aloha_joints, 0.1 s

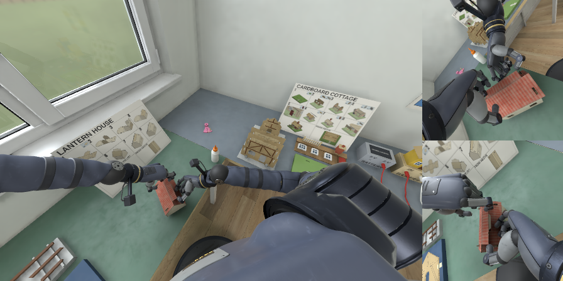R joints 7 42 -46 120 42 -43 89, 374 -23 94, -18 88 -44, 86 -7 -50, 29, tips 16 17 107, 16 77 108, 6 44 74, -10 40 66, -21 39 60. L joints 104 15 -144 102 -10 6 99, 439 4 112, 0 -1 -100, -4 100 -1, 29, tips 16 -16 107, 16 -77 107, 6 -44 74, -10 -40 66, -21 -39 60. Torso joints 722. Base. Camera 117 -40 691, 56 -34 -75, -52 -86 0
[1.821, 0.258, -2.510, 1.785, -0.179, 0.113, 1.724, 0.30, 0.016, -0.016, 0.107, 0.016, -0.077, 0.107, 0.006, -0.044, 0.074, -0.010, -0.040, 0.066, -0.021, -0.039, 0.060, 0.117, 0.726, -0.798, 2.086, 0.725, -0.745, 1.549, 0.30, 0.016, 0.017, 0.107, 0.016, 0.077, 0.108, 0.006, 0.044, 0.074, -0.010, 0.040, 0.066, -0.021, 0.039, 0.060, 0.722, 0.000, 0.000, 0.000]

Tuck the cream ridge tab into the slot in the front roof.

[1.794, 0.299, -2.500, 1.781, -0.194, 0.122, 1.696, 0.30, 0.016, -0.017, 0.107, 0.016, -0.077, 0.108, 0.006, -0.044, 0.074, -0.010, -0.041, 0.066, -0.021, -0.039, 0.060, 0.102, 0.721, -0.788, 2.093, 0.704, -0.745, 1.565, 0.31, 0.016, 0.017, 0.107, 0.016, 0.077, 0.108, 0.006, 0.044, 0.075, -0.009, 0.040, 0.066, -0.021, 0.040, 0.060, 0.722, 0.000, 0.000, 0.000]
